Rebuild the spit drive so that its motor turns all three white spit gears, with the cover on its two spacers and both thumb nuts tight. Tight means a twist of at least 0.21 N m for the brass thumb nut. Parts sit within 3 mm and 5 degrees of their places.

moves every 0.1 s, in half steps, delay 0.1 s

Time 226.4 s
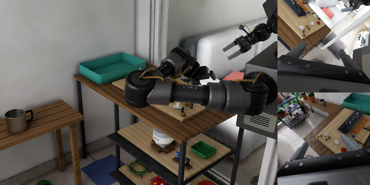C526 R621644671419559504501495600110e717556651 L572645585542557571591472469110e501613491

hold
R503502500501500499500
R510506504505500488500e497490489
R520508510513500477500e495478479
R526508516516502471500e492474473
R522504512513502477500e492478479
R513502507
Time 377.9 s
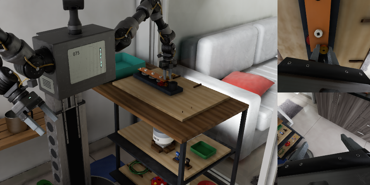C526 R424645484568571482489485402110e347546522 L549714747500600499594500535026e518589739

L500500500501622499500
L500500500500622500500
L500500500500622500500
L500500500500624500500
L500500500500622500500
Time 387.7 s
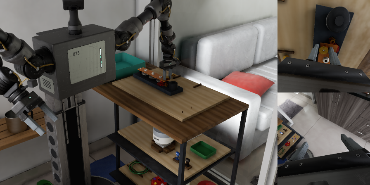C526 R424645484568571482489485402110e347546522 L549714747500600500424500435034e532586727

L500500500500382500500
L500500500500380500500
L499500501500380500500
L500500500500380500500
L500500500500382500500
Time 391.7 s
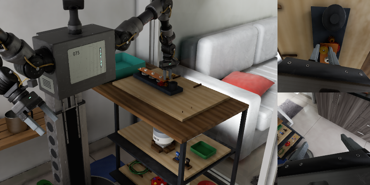C526 R424645484568571482489485402110e347546522 L549714747500600500407500463027e534586726

L500500500500574500500
L500500500500564500500
L501500501500562500500
L501500501500560500500
L501502501500556500500
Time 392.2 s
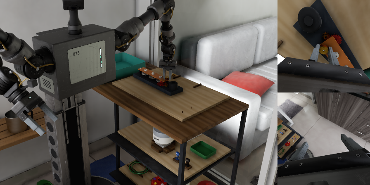C526 R424645484568571482489485402110e347546522 L549714747500600500404500527027e537586723

L500502500500538500500
hold
hold
hold
L500500500500500500510
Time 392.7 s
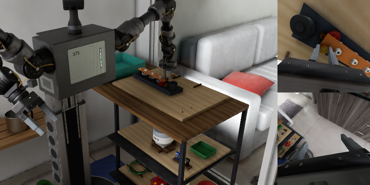C526 R424645484568571482489485402110e347546522 L549714747500600500415500552026e538587722

hold
hold
hold
L500496500
L500488500
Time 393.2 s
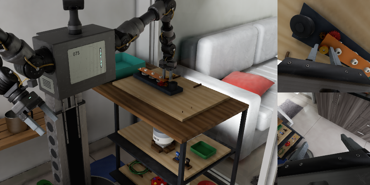C526 R424645484568571482489485402110e347546522 L549714747500600500415500552036e538587722

L500480500
L500478500
L500482500500478500500
L500492500500440500500
L500498500500406500500
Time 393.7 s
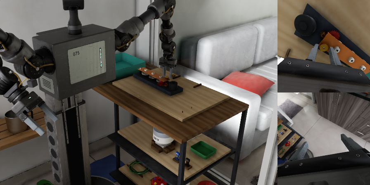C526 R424645484568571482489485402110e347546522 L549710747500600500410500544036e537583721

L500500500500392500500
L500500500500390500500
L500500500500390500500
L500500500500390500500
L500498500500390500500
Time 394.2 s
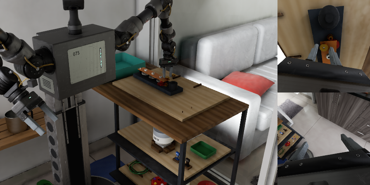C526 R424645484568571482489485402110e347546522 L549710747500600500409500458036e533583724

L500498500500390500500e474498522
L500500500500390500500
L500500500500392500500
L499500501500392500500
L500500500500390500500
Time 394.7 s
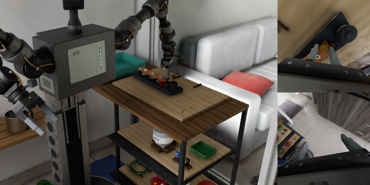C526 R424645484568571482489485402110e347546521 L549710747500600500479500402036e528582729

L500500500500390500500
L500500500500390500500
L500500500501388501500
L502494504501408501500
L505480513503440497500
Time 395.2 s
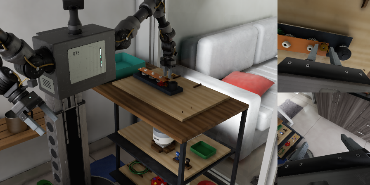C526 R424645484568571482489485402110e347546521 L549710747500600500565500424036e523583733

L510472534505466494506
L518474554508470494500
L523484573511466494507
L528492582512464492500
L529498584512464492500
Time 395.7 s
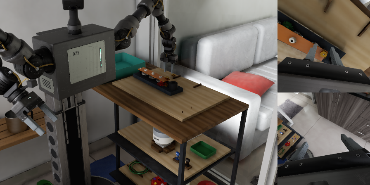C526 R423646484568571482489485402110e347546522 L552705759504600507586500450043e520582734

L528504582513464495500
L526506584514462497500
L525510582514462497500
L525514582515462495500
L525522580515464498500
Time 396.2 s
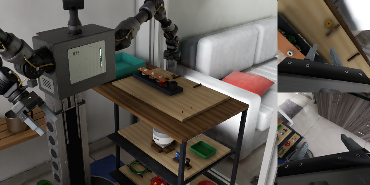C526 R424645484568571482489485402110e347546521 L559706779504598518598500479043e523590736

L523528578515464498500
L520536576514462499500
L518544566514464499500
L514550550514466502500
L507548534513474501500
